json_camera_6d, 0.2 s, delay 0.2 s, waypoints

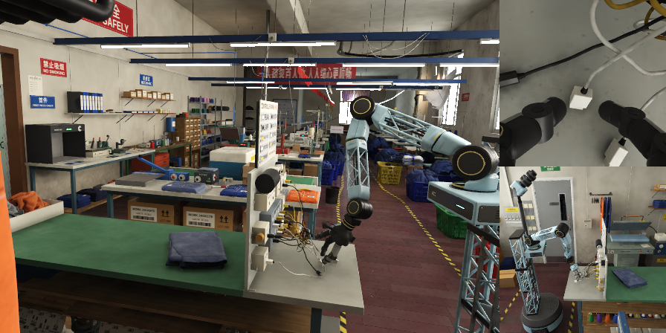R 344 408 1629, -47 81 35, 5 -37 93, 32, tips 0 -29 176, 30 122 159, 0 27 179, -30 124 157. Base. Camera 702, 3 -99 -15
{"arm": {"position": [0.344, 0.408, 1.629], "rotation": [-0.883, -0.451, -0.127, 0.054, -0.368, 0.928], "gripper": 0.032, "thumb": [0.000, -0.029, 0.176], "index": [0.030, 0.122, 0.159], "middle": [0.000, 0.027, 0.179], "ring": [-0.030, 0.124, 0.157]}, "base": [0.000, 0.000, 0.000]}

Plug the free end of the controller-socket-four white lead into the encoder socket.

{"arm": {"position": [0.344, 0.412, 1.630], "rotation": [-0.877, -0.462, -0.133, 0.056, -0.374, 0.926], "gripper": 0.032, "thumb": [0.000, -0.028, 0.175], "index": [0.030, 0.126, 0.155], "middle": [0.000, 0.027, 0.178], "ring": [-0.030, 0.124, 0.157]}, "base": [0.000, 0.000, 0.001]}
